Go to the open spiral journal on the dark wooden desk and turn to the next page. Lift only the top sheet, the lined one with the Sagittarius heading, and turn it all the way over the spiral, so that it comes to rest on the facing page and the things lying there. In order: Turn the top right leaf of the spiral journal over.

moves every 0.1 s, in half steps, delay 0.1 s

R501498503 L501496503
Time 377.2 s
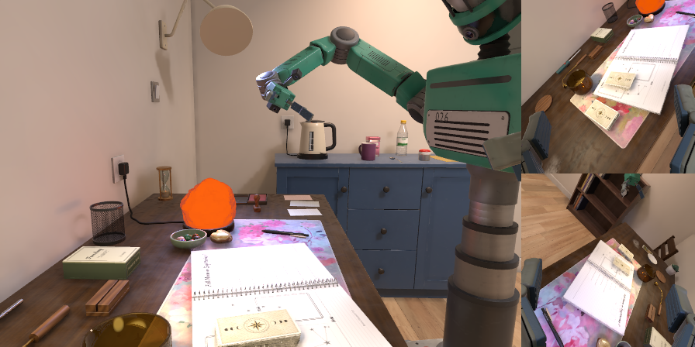C511 R519502500525533409416460462116e571447589 L555514332428544554567521571116e605430362

B500505500
B500518500
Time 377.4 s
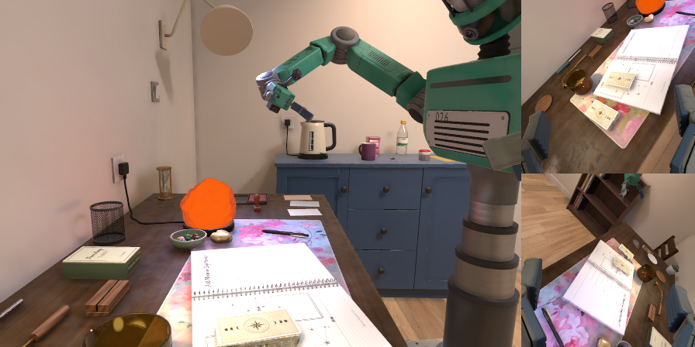C511 R518502500525532409416460462116e571447588 L555514332428544554567521571116e606430361

R503496497 B500533500
B500546500
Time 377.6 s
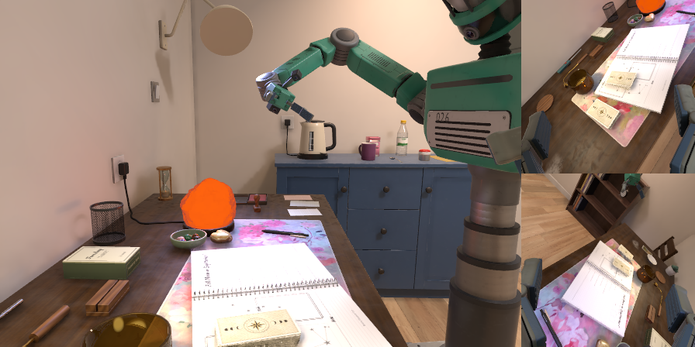C511 R519503496525532409416460463116e571447581 L555513328428545553567522571116e606430354

B500552501
B500550501
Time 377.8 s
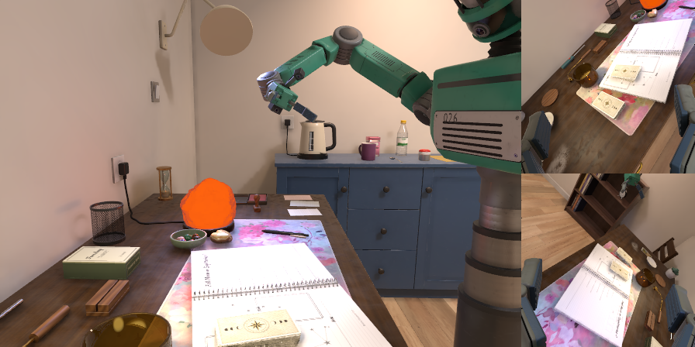C511 R521502482526532409416460462116e572447569 L557514314428544554567521571116e608431342

B500541500
B500527500
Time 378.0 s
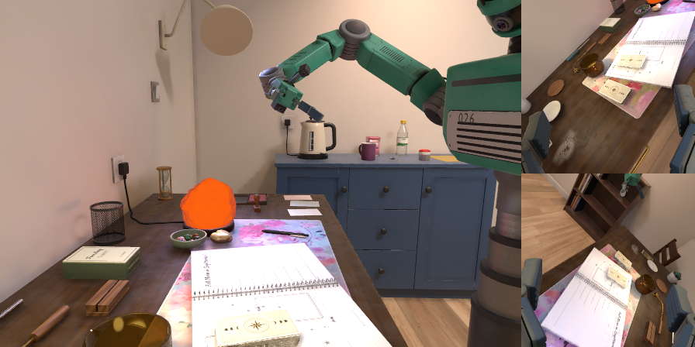C511 R522502468526534409416461462116e574447559 L559516301428543554567521572116e609431332

B500510500
L500484525
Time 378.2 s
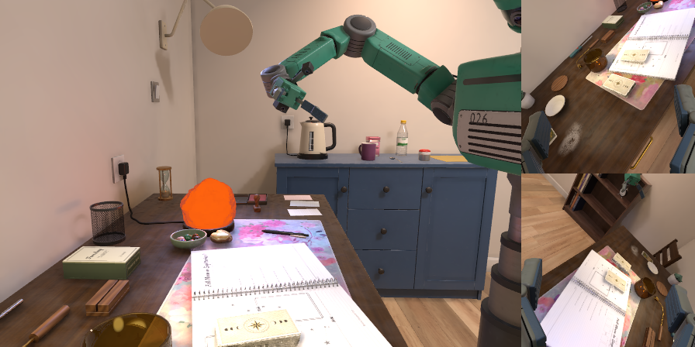C511 R523502465526534409416461462116e574448557 L559516298428543555567521572116e609430331

hold
hold
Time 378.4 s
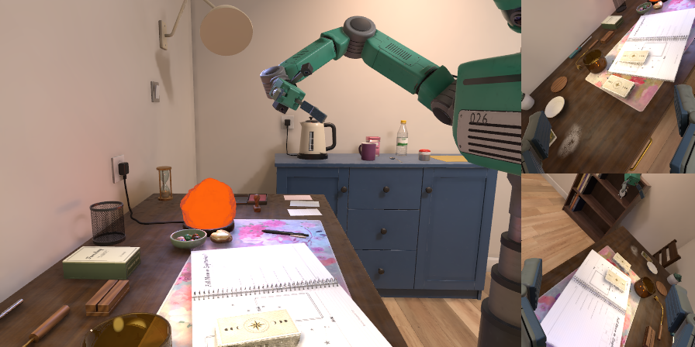C511 R522502470526532409416460462116e575448559 L559514303428544554567522571116e609429333

hold
R506494483
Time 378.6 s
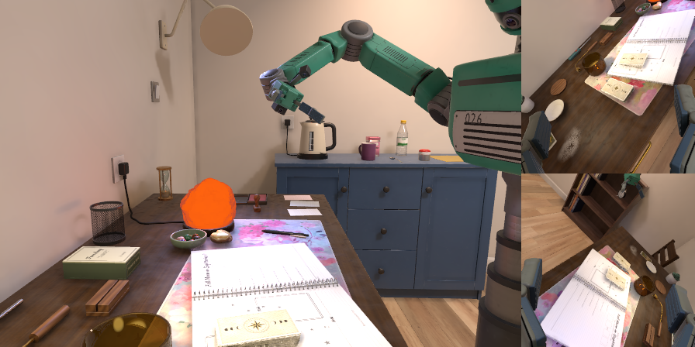C511 R522502471525532409416460463116e574448559 L559513304428544554567522571116e609430332

hold
hold
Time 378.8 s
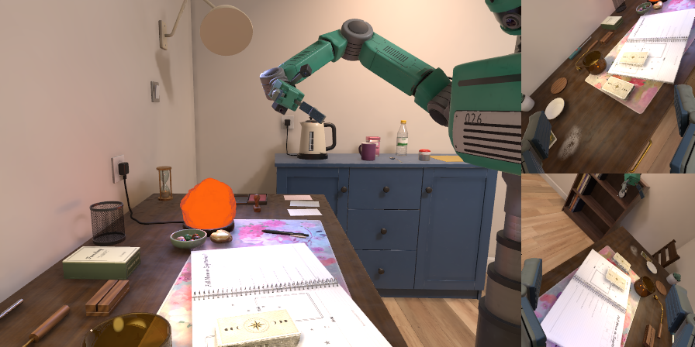C511 R522502468526533409416460462116e574447557 L559514301428544554567521571116e609430331

hold
hold
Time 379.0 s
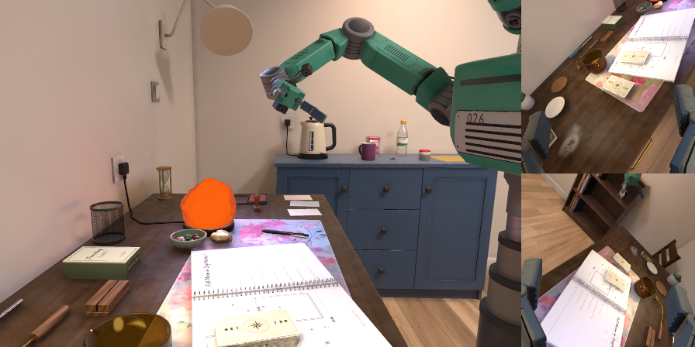C511 R522502468526533409416460462116e574447557 L559515300428544554567521571116e609430330

R502498505 B500500500
R500498500500502500500
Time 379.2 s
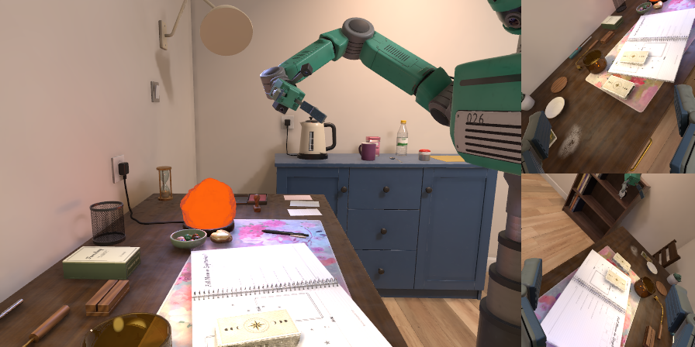C511 R522502468526533409416460462116e574447557 L559514301428544554567521571116e609430331

R493498489499506497500
R482500479497512497500 L503498499
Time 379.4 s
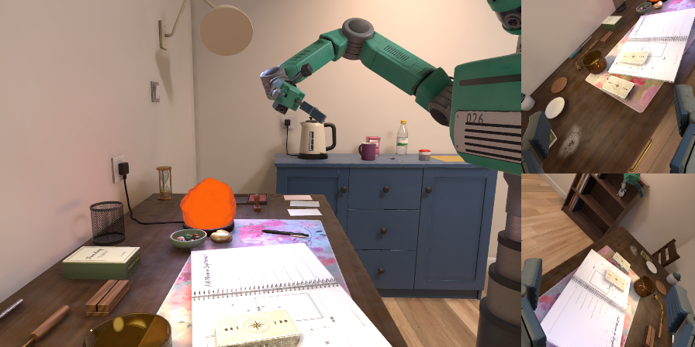C511 R521502467524532408415461464116e574447557 L559514301428544554567521571116e609430330

R472502471496520494500
R464506462495526490500
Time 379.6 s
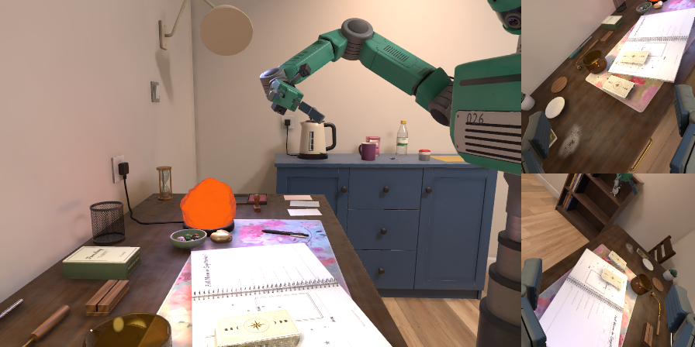C511 R518503464518530406412462471116e573448556 L559515301428544554567521571116e609430330

R456508455494532485500e478522490
R447514452496540482500
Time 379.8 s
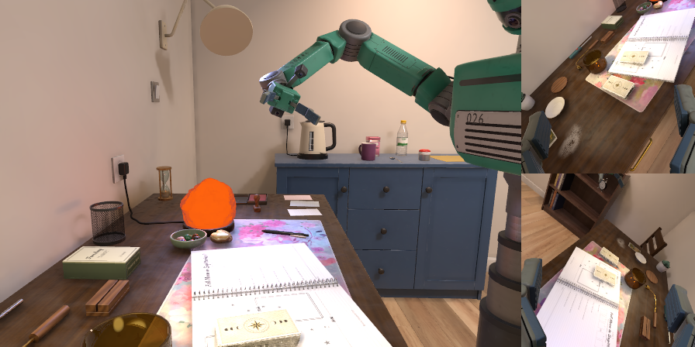C511 R513504458509528404407467482116e570450555 L559515301428544554567521571116e609430330

R442522455495544477500
R440530458496548473500
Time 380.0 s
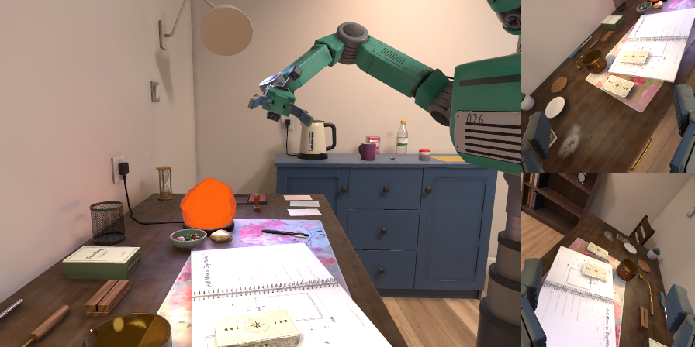C511 R506506453496526404403475497116e568453553 L559515301428544554567521571116e609430330

R441542463501552466500e471534486
R445556469503554461500
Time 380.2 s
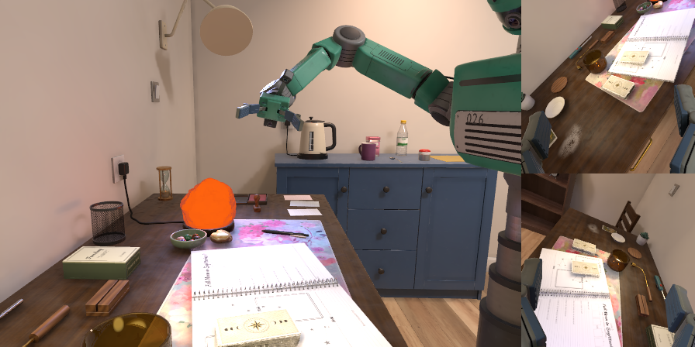C511 R500511449481528406402487516116e565456551 L559515300428544554567521571116e609430330

R455570476507554456500
R469582485511554451500
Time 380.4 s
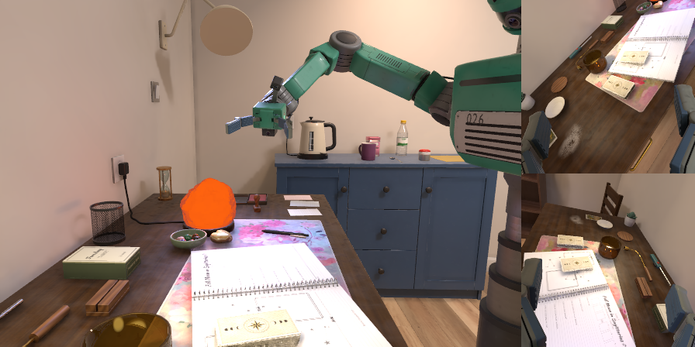C511 R494519446468534412406503535116e562459549 L559515301428544554567521571116e609430330

R488592492514552448500
R507600498517546444500
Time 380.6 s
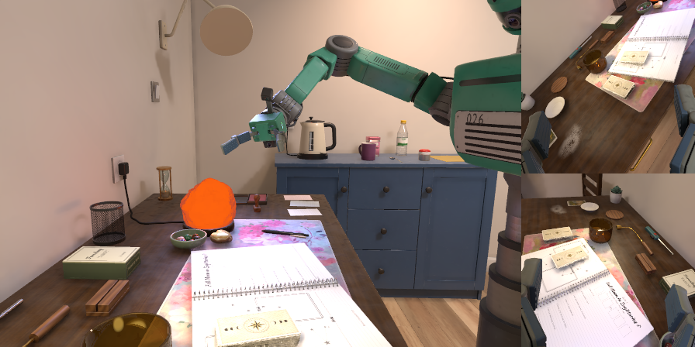C511 R492529444459545421417518553116e559465548 L559515300428544554567521571116e609430330

R526602505519542443500e474538476
R547598505524536443500e477542481
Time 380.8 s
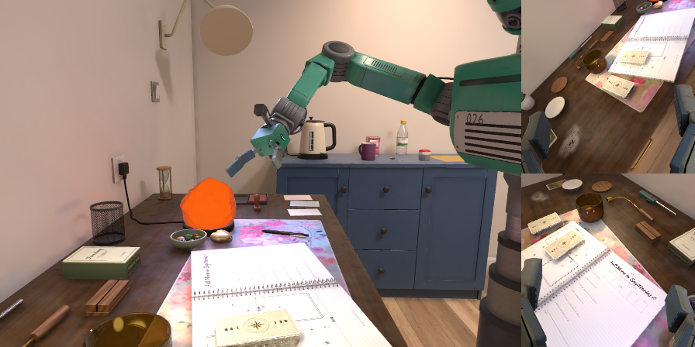C511 R494540444459560431432531567116e556468546 L559514300428544554567521571116e609430330

R564592509526530443500e479538480
R575580509524524447500e481536481
